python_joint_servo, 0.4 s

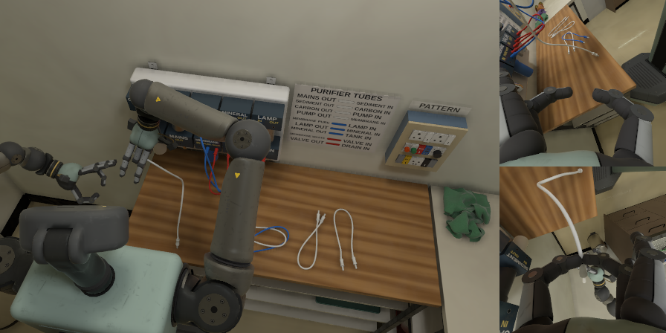R joints 123 7 -101 87 -69 45 9, 472 87 388, -18 25 -95, -96 17 23, 0, tips 0 -10 129, 23 77 145, 0 6 131, -23 77 145. L joints 96 80 -114 107 -43 50 89, 433 256 218, -7 -87 -49, -78 35 -51, 27, tips 0 23 128, 23 -103 129, 0 -22 130, -23 -103 129. Torso joints 774. Base. Camera -133 -322 1329, 56 8 -83, 16 -99 2
right.servo_j([2.147, 0.131, -1.767, 1.510, -1.204, 0.793, 0.155])
right.gripper.move(0.000)
right.move_thumb(0.000, -0.010, 0.129)
right.move_index(0.023, 0.077, 0.145)
right.move_middle(0.000, 0.006, 0.131)
right.move_ring(-0.023, 0.077, 0.145)
left.servo_j([1.682, 1.396, -1.986, 1.867, -0.742, 0.880, 1.559])
left.gripper.move(0.027)
left.move_thumb(0.000, 0.023, 0.128)
left.move_index(0.023, -0.103, 0.129)
left.move_middle(0.000, -0.022, 0.130)
left.move_ring(-0.023, -0.103, 0.129)
torso.move(0.774)
base.move(0.000, 0.000, 0.000)

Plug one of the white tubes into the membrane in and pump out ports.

right.servo_j([2.228, 0.119, -1.783, 1.443, -1.216, 0.839, 0.412])
right.move_thumb(0.000, 0.009, 0.114)
right.move_middle(0.000, -0.024, 0.104)
right.move_ring(-0.023, 0.077, 0.146)
left.servo_j([1.598, 1.361, -1.972, 1.844, -0.614, 0.915, 1.783])
